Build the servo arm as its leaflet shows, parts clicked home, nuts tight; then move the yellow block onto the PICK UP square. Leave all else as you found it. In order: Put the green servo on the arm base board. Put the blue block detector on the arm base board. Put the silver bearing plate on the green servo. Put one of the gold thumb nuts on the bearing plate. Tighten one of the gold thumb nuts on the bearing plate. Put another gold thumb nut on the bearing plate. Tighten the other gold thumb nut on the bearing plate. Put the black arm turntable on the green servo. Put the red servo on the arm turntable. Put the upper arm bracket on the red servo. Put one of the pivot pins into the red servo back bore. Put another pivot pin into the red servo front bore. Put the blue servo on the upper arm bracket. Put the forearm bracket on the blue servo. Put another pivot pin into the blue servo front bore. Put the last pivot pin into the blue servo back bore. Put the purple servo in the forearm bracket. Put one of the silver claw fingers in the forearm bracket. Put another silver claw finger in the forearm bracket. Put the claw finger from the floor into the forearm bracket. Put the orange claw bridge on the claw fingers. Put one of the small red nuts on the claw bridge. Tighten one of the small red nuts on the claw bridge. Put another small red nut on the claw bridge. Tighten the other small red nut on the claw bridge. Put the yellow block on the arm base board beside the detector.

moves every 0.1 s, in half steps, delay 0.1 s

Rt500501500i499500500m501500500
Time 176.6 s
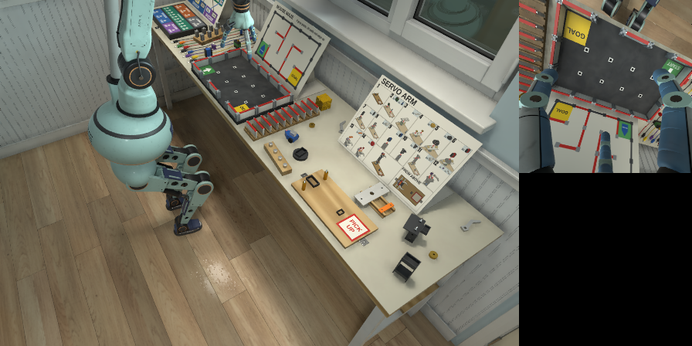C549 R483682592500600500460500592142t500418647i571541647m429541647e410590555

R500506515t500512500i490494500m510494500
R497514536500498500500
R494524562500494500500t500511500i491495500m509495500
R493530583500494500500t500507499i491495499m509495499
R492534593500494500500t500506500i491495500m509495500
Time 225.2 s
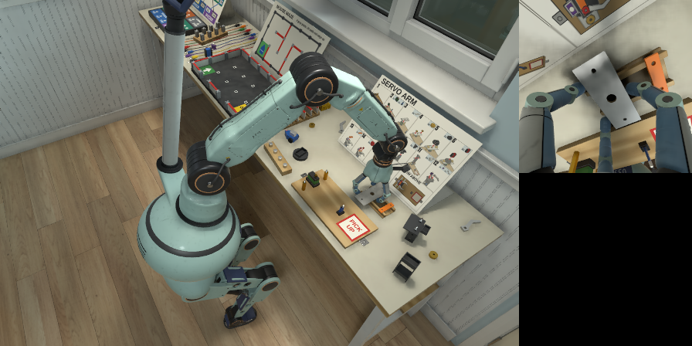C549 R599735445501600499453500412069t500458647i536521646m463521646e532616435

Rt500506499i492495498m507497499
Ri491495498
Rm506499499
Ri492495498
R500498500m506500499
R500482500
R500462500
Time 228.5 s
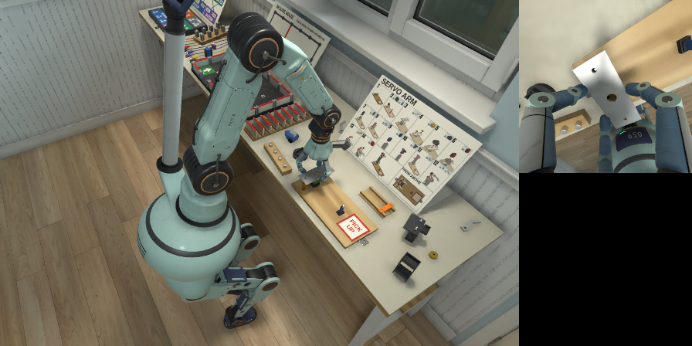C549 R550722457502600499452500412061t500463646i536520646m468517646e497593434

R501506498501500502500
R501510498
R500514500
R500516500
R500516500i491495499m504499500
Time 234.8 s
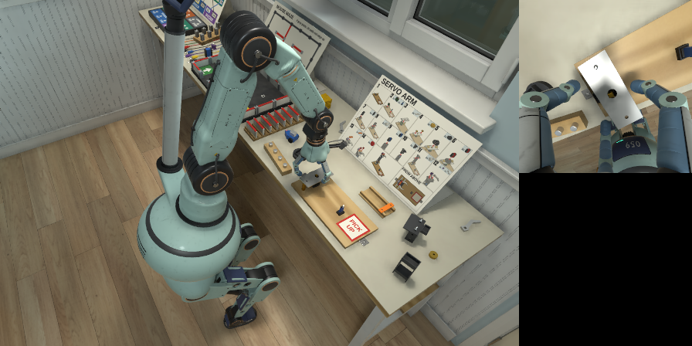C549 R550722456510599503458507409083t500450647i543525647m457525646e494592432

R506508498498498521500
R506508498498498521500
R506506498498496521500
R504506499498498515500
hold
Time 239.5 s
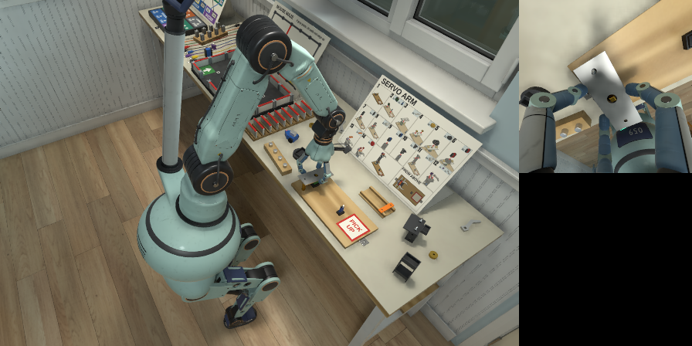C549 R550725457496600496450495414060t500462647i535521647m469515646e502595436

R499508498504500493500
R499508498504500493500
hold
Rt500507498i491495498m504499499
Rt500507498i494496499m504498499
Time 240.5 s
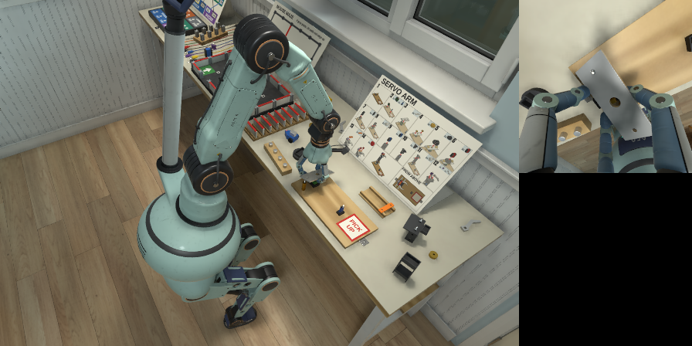C549 R550726457502600499450500414047t500467646i527516646m475515645e500594435

Ri501500500m497501501
R502500499501500502500
R502500499499498504500t500501500m498501501
R501500498499496504500t500500499i501501500m498501500
R501498498499496502500t500497500i504502500m496503500
Rt500495500i506503500m495503500
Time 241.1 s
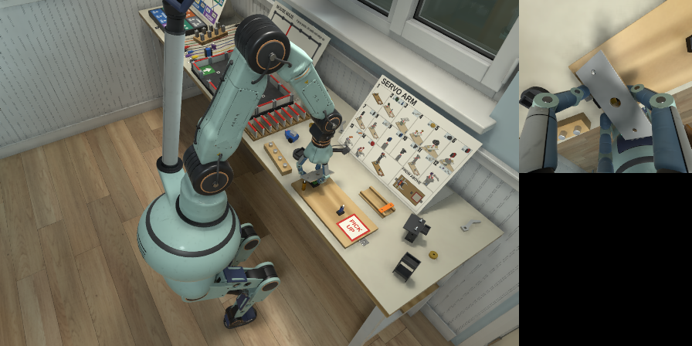C549 R550726457499600499451499413051t500466647i528516646m471516646e501595435

Rt500495500
Rt500496500
Rt500495500i503502500m497502500
R500500500
Rt500495500i503502500m496502500
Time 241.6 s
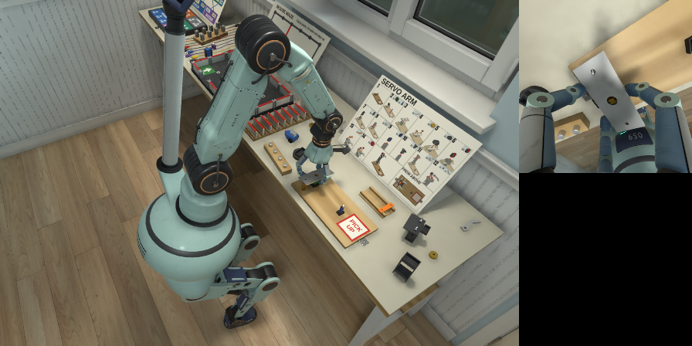C549 R550726456499600498452498412064t500459646i534520646m466519646e501595435

Rt500498500
hold
Rt500501500
hold
hold
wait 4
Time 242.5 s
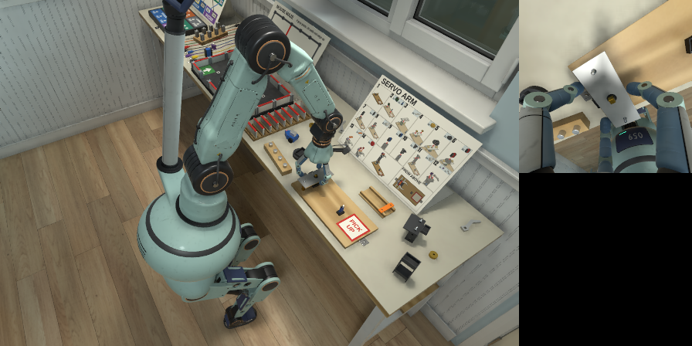C549 R550726456499600498452498412070t500456647i537521646m463521646e501595436

Rt500495500i505503500m495503500
hold
hold
hold
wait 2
R500482500
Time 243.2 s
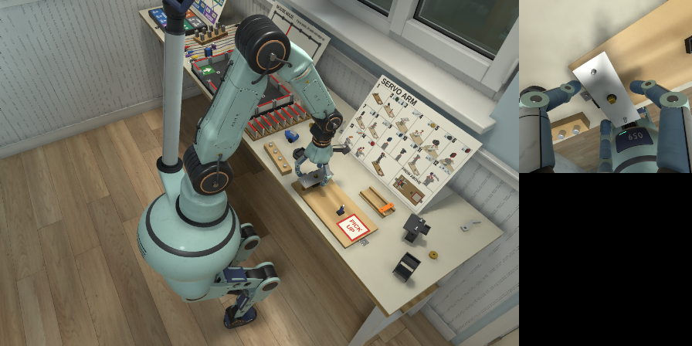C549 R550726456499600498452498412081t500452646i542524646m458524646e501595436

R500462500
R499456504501496502500
R499462513501488502500t500506500i495497500m505497500
R504478530500472500500t500512500i489494500m511494500
R507494548502458499500t500512500
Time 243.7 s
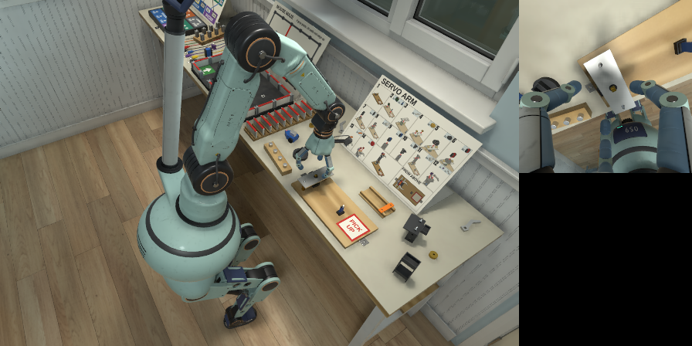C549 R550717458499600499458498409077t500454647i540523646m460523646e496592433

R507502564502444501500t500512500i490494500m510494500
R508504575502432501500t500512500i490494500m510494500
R509504580502426499500t500503499i497498499m503498499
R509504580502426499500t500513496i484491494m516491494
R509502580504428499500t500503500i496498500m504498500
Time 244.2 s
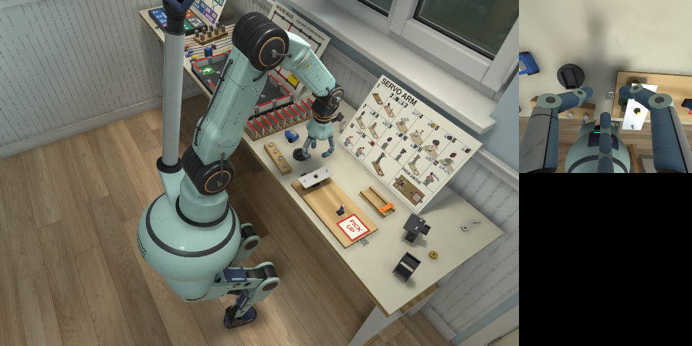C549 R552718478499600499517499401046t500470646i527515646m473515646e500595439

R509502580504428501500i498499501m502499501
R507504581502426501500t500501501i499499501m502499501
R507504581502426499500t500515494i483490492m518490492
R510504582504426499500t500499500i501501501m499501501
R510504582504426499500
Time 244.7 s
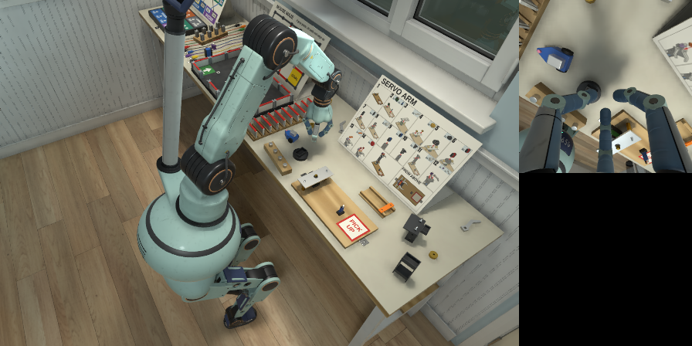C549 R554718500500600500576500435018t500482643i514508642m486508642e506601450

R509504580502428499500i510506505
R509502580502428499500
R507502581502426499500t500499501
R507504579502428499500m499500500
R507504573502434499500
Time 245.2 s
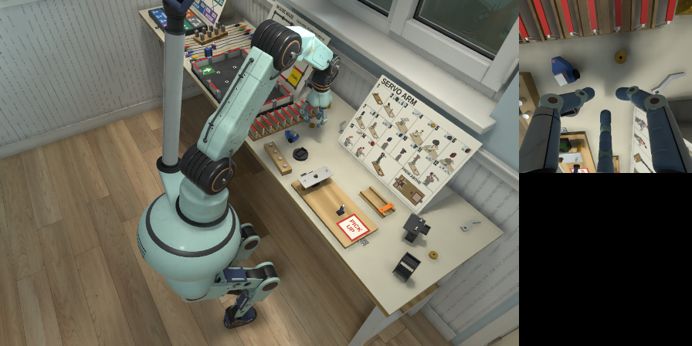C549 R556719522500600500600500500037t500473646i522513647m477513647e511610462

R508504562502442499500
R506512544502458499500
R503524526502476499500
R501536512502490499500
R501540504
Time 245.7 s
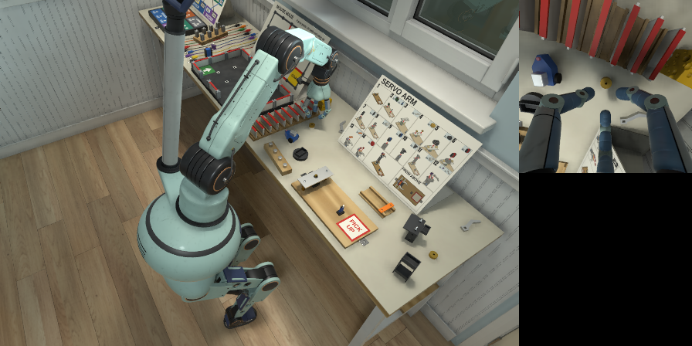C549 R558722535500600501593500538037t500473647i523513647m477513646e514618471

R500526500500500500500
R499508498
hold
hold
hold
R499514502
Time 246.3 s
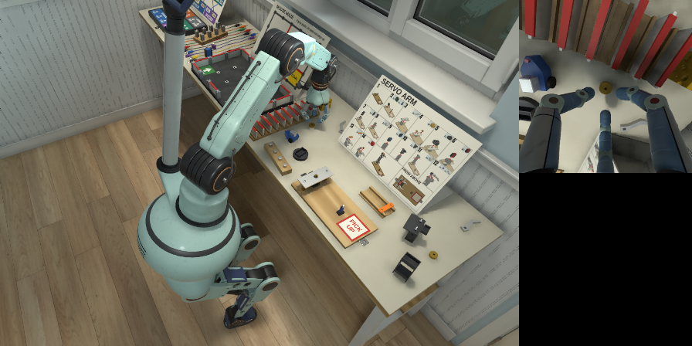C549 R557728535500600501592500539037t500473647i523513647m477513646e515621473

R497530503
R496538501
R498534501
R500526500
R500520500
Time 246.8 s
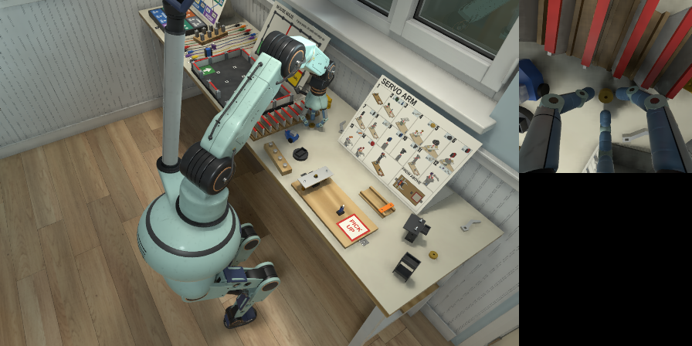C549 R557734535500600501592500539037t500473647i523513647m477513646e516624475

hold
R500502500
Rt500506500i495497500m505497500
Rt500512500i490494500m510494500
Rt500512500m510494500
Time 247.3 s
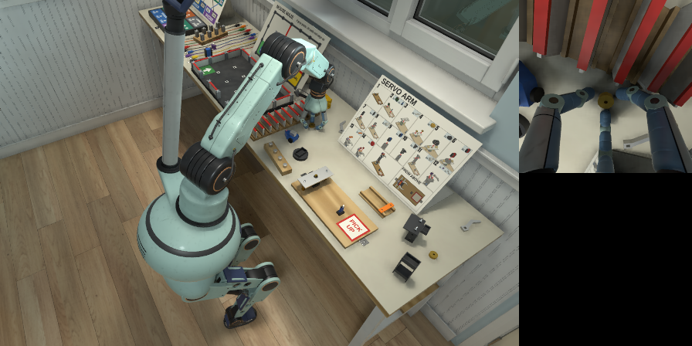C549 R557737535500600501592500539037t500473647i522513647m477513646e517625476

Rt500504498i495497498m504498498
Rt500505497i493496496m507496496
hold
Rt500507498i492495497m507496497
Rt500506498
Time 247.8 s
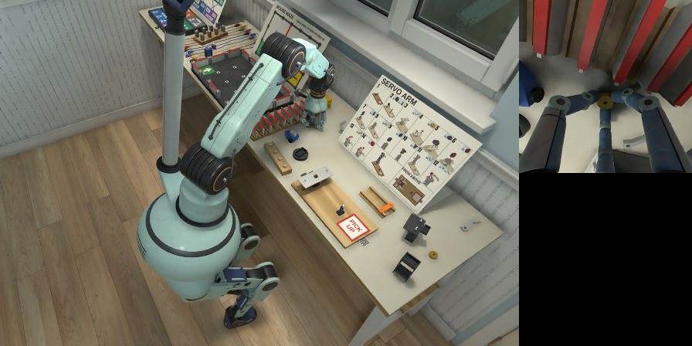C549 R557737535500600501592500539020t500482646i515509646m484509646e517625476

hold
hold
R500480500
R500458500
R501440496500496500500
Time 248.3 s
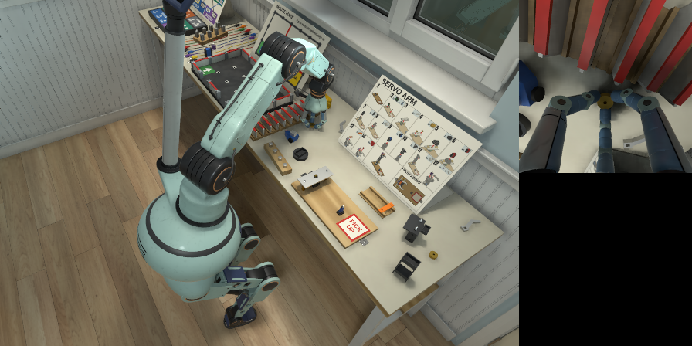C549 R557736535500600501592500539020t500483646i515509647m484509646e516624475

R501434489500492500500
R500446471500478500500
R501466450498460501500
R503484427499442502500
R505492412499430502500
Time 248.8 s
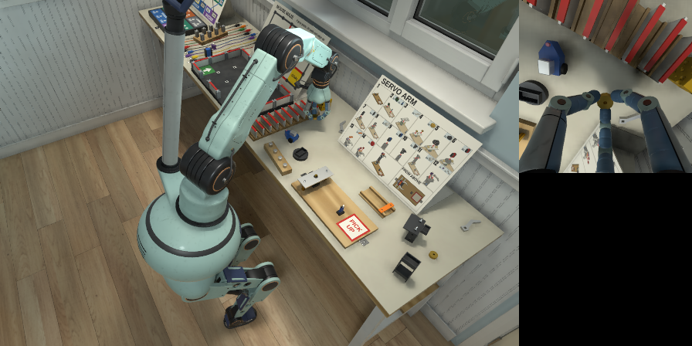C549 R557722529500600501584500555020t500483646i515509647m484509646e513615468

R505494405500424500500
R505494403498422501500
R504496401498422501500
R506496401498422501500
R505494403498422501500
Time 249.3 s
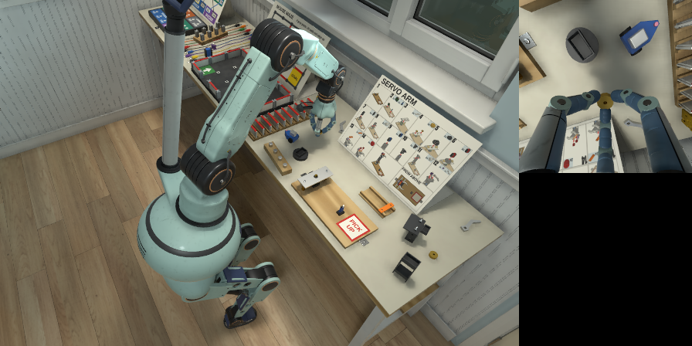C549 R559720503499600500528500596020t500483646i515509647m484509646e510605454

R505494403498422501500
R505496403498422501500
R505496403496422501500
R505494405496424501500
R506496414499430502500
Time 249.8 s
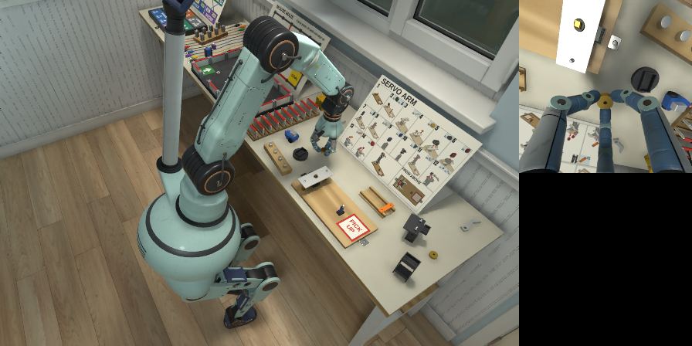C549 R560719477499600499457501590020t500483646i515509647m484509646e506598442

R505498432499444502500
R502502454498460501500
R500512475498478499500
R499518490
R502512499
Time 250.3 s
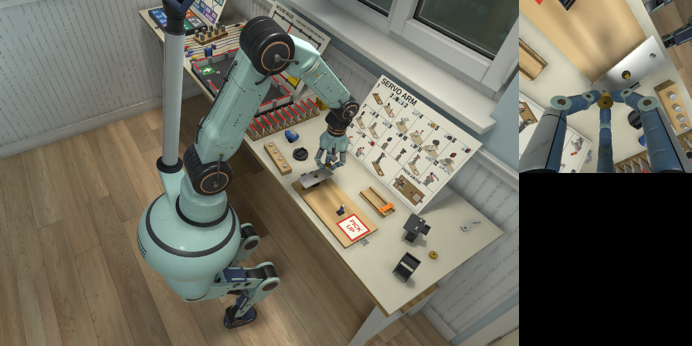C549 R561719461499600498422501563020t500483646i515509647m484509646e504596437

hold
R500500500i493494496m506496498
hold
hold
hold
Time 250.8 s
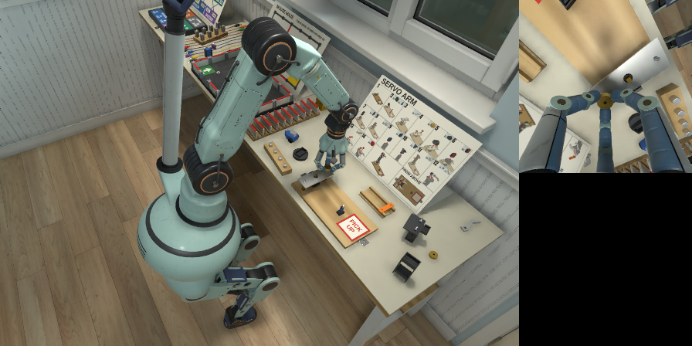C549 R561721460499600497421501562020t500482646i515509647m484509646e505597437

R500504500501500502500t500504498i495496497m504497498
R500506500
R502508499
R500508500i495497498
R500508500
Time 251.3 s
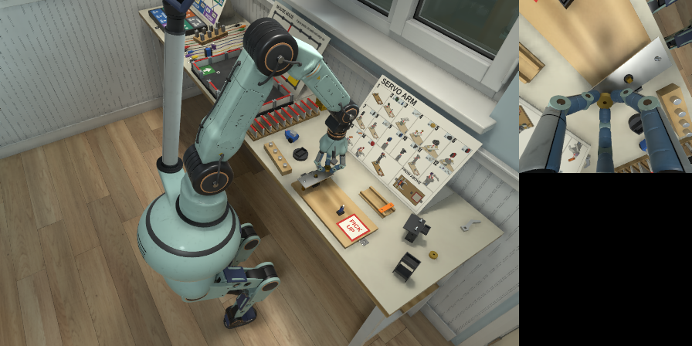C549 R562722460499600497421501562020t500482646i515508646m484509646e506597437

R500510500
hold
Rt500505499i494495497m505496498
Ri493495497m506496498
Rt500506498i493494496
R500502500502506499500
